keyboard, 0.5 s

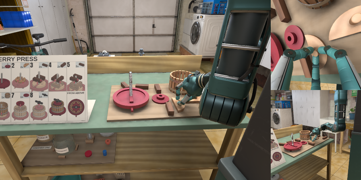R 220 412 660, -30 88 37, 56 47 -68, 13, tips 0 -15 151, 13 7 152, -12 7 151. Base. Camera 458, 0 47 88, 100 0 0

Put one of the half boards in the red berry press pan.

> a16 r31 w3 x13
